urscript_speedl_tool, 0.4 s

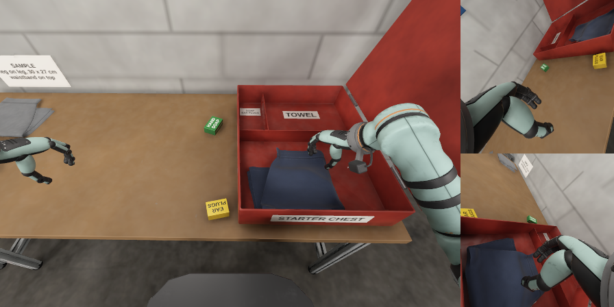R 232 424 328, 0 100 0, -50 0 86, 40, tips 12 13 105, 17 66 105, 3 65 106. L -378 373 257, -1 100 1, -42 0 -91, 40, tips 13 -13 104, 18 -66 105, 3 -66 105. Base. Head 0 49. Camera 1467, 0 78 63, 100 0 0

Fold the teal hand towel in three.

speedl(in_tool([0.001, 0.001, 0.000, 0.00, 0.00, 0.00]), a=5) # right
rq_move(129) # right
set_thumb([0.000, 0.000, 0.000]) # right
set_index([0.000, 0.000, 0.000]) # right
set_middle([0.000, 0.000, 0.000]) # right
speedl(in_tool([-0.001, 0.000, 0.001, 0.00, 0.00, 0.00]), a=5) # left
rq_move(128) # left
set_thumb([0.000, 0.000, 0.000]) # left
set_index([0.000, 0.000, 0.000]) # left
set_middle([0.000, 0.000, 0.000]) # left
set_base([0.002, 0.256, -0.004])
set_head([0.00, 0.00])
